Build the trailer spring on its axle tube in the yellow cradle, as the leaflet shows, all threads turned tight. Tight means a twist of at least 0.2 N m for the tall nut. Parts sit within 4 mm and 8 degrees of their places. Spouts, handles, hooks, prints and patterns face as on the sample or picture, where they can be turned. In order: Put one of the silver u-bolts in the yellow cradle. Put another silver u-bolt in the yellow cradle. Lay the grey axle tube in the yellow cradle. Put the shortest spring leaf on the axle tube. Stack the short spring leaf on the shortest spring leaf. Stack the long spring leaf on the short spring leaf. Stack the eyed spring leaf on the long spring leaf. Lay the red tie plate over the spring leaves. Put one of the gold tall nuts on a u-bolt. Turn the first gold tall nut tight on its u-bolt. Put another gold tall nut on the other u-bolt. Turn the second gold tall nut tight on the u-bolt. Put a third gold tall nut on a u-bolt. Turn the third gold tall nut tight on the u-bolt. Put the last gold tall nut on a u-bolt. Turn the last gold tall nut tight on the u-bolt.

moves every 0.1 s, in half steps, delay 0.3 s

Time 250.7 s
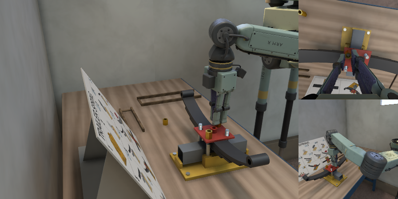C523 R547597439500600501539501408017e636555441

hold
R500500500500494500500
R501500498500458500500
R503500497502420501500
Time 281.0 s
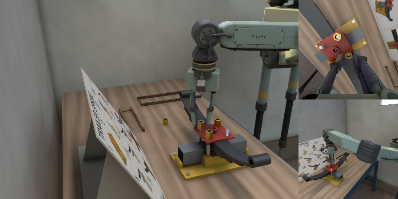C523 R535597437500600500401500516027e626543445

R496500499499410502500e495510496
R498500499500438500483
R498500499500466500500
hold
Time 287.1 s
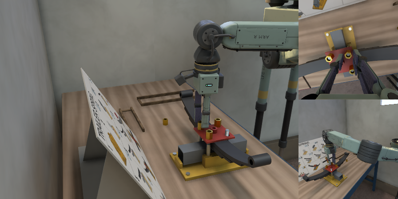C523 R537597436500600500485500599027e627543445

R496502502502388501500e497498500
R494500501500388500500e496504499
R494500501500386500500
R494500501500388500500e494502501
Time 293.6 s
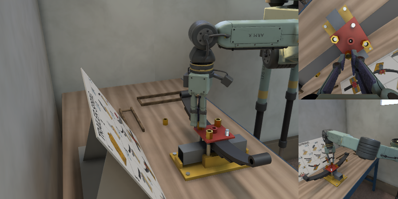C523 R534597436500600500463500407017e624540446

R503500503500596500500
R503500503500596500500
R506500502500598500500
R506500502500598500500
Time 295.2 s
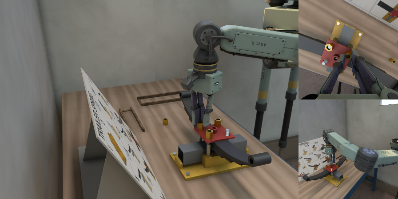C523 R536597437499600500438500579017e625553442

R504500498500532497500
R504500498500532500500e500498500
R504500498500532500500e505484504
R504500498498532499500
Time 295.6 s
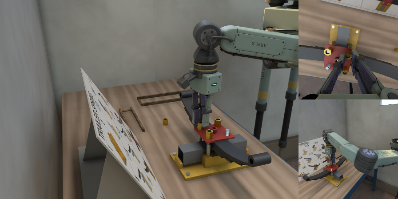C523 R536597436500600500458500591017e625554441

R504500498498532499500
R504500498500532497500
R504500498500532497500
R504500498498532499500
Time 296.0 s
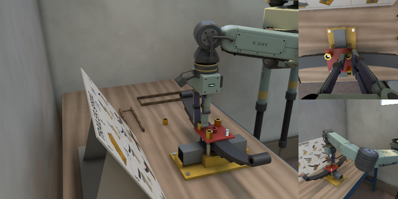C523 R536597436499600500481500598017e626552442

R504500498498534499500
R503500497498534499500
R503500497498530499500
R503500497498522499500
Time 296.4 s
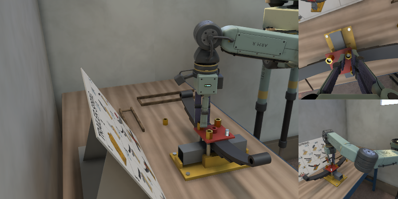C523 R536597436499600500505500600017e626554441

R504500498498516499500
R504500498498514499500
R504500498498512499500
R504500498500512500500
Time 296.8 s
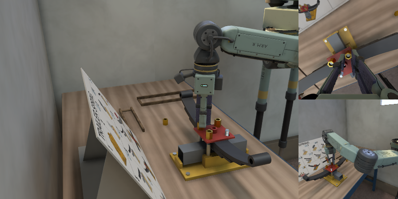C523 R536597435499600500524500597017e625554441

R504500498500512500500
R503500500498512499500
R503500500500512497500
R504500498500512497500
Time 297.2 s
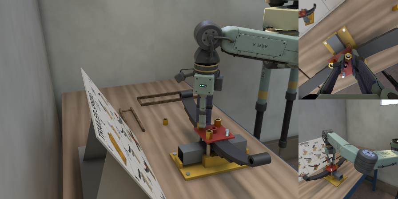C523 R536597435499600500532500595017e625555441

R504500498498512499500
R504500498498512499500e502490501
R503500500498512499500e502482504
R503500497498520499500e503478505
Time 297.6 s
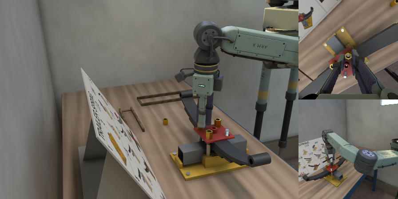C523 R536597435499600500539500592017e625555441

R503500497500528497500
R503500497498532499500
R503500497498534499500
R503500497498534499500
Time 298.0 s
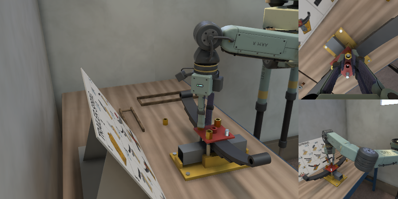C523 R536597435499600500550500586017e625553442

R501500498498534499500
R501500498498534499500
R501500498500532500500
R501500498500524500500
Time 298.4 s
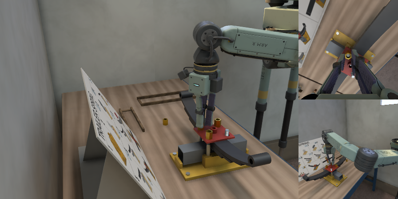C523 R536597435499600500567501574017e625553441

R501500498498516499500
R501500498498514499500
R501500498500514500500
R501500498500512500500
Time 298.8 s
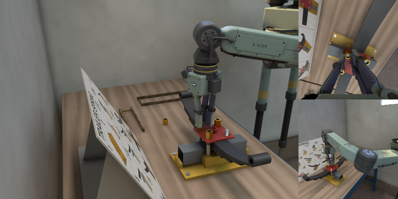C523 R536597435499600500582501558017e625554441

R501500498498512499500
R501500498498512499500
R501500498500512500500
R501500498500514500500
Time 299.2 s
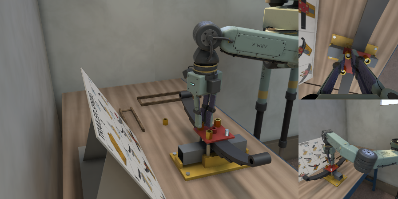C523 R536597435499600500586501551017e625554441

R501500498498514499500
R501500498498512499500
R501500498500514500500
R501500498500522500500
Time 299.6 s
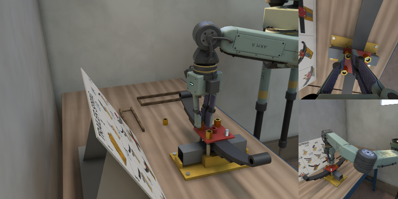C523 R535597434499600500590501544017e624555441

R501500498498528499500
R500500500498526499500
R500500500500518500500e499492502
R500500500500494500500e500500500
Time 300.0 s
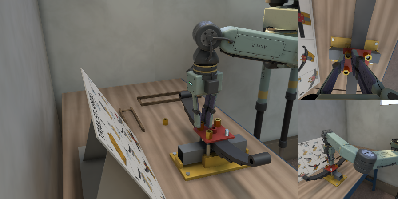C523 R535597434499600500594501533018e624555441

hold
R500500500500498500500
hold
hold
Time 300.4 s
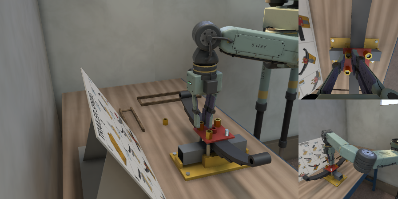C523 R535597434500600499596500529018e624555441

R500500500500502500513
hold
hold
hold
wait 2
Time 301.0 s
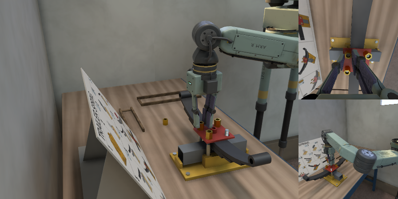C523 R535597434500600499595500530024e624555441

hold
hold
R500486500
R499472504500498500500e501468508
R491458526500490500500e496446515
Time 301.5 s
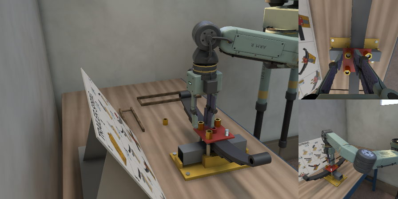C523 R535597434500600499596500529031e624555441

R482450550500476500503e483446517
R473452571500454500500e475454518
R469462578502436501500e471458520
R467468584502426501500
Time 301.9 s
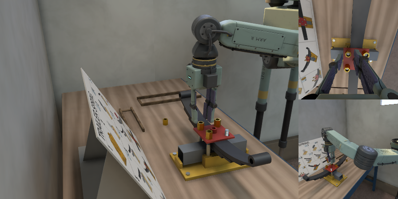C523 R535592436500600499595500533031e623549443

R469476585502424501500
R469484585502424501500e459482515
R467490584503422500500e456492513
R466500586503422500500e448504509
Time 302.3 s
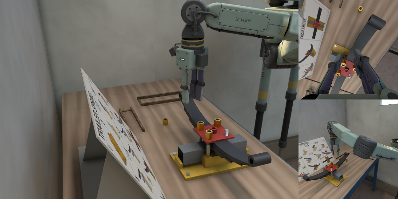C523 R528583453500600499572501569034e617539447

R467510587502422501500e451504512
R470526581502424501500e452518507
R472542575502422501500e452520507
R475558562502422501500e464516506
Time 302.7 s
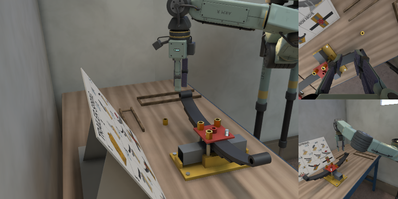C523 R521581472500600500522500597034e607536450

R481570549502426501500e467534499
R488580534502434501500e472546493
R492584522502446501500
R495570512502468501500
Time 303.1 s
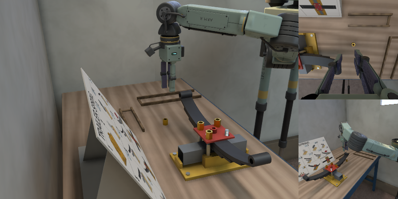C523 R515589488500600500466500594034e598539452

R498552506500486500500
R500532500500496500500
R500516500
hold
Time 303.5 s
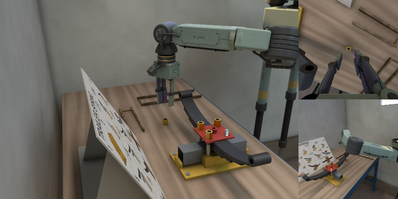C523 R513606493500600500432500574034e593547451

hold
hold
R500508497500502500500
R500518497
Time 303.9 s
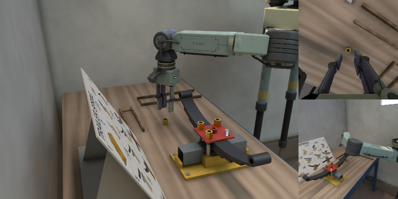C523 R513611494500600500431500572034e593549451

R498532499500502500500
R498542499
R500540500500502500500
R500530500
R500518500
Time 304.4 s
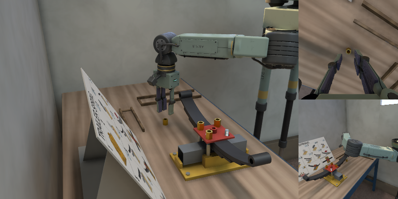C523 R513615493500600500432500573034e593551450

R500510500
hold
hold
hold
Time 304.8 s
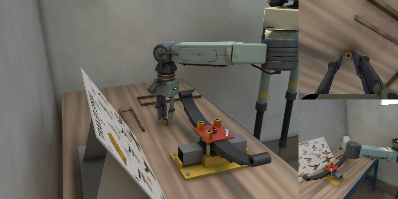C523 R513621493500600500433500574034e592554450

R500500500500500500474
hold
hold
hold
hold
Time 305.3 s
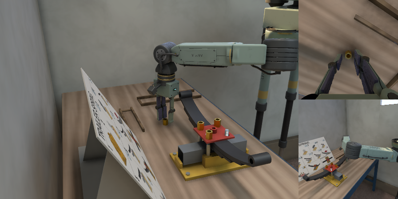C523 R513622493500600500432500574033e592554450

hold
hold
hold
hold
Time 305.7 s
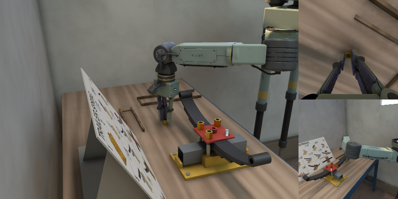C523 R513622493500600500432500574017e592554450

hold
hold
hold
R500486500
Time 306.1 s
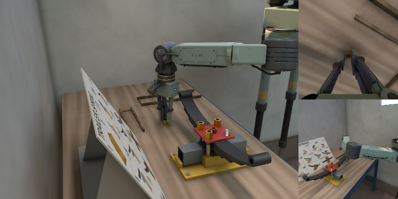C523 R513622493500600500432500574017e592554450

R500468500
R498442499500498500500
R500418497501492498500
R504398493501474498500
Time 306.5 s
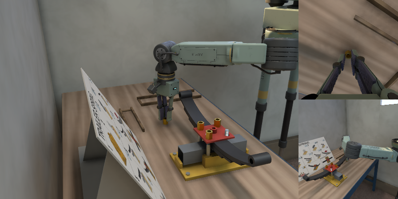C523 R513620493500600500432500574017e592554450

R509390486500454500500e515448513
R515394476500442500500e520468504
R520404462500436500500e527472502
R530416444500432497500e540462502
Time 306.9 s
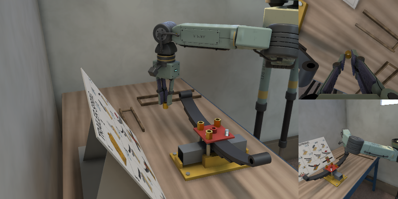C523 R513601492500600500423500564016e594545452

R539430431500430497500e554458500
R545452420500434500500e559484489
R550470411500434500500e561506480
R553490407500432500500e562508481
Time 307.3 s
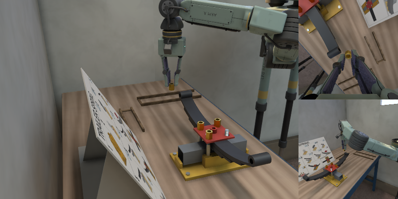C523 R518581482500600500402500520016e601537452

R552502408500432497500
R553512407498432499500
R551520407500434500500
R552526408500434500500
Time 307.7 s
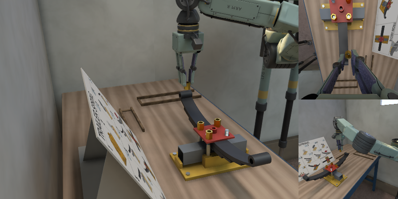C523 R529576463500600500405500470016e614536449

R550528411500434500500
R547528417498440499500
R542528423498444499500
R531520443500458500500
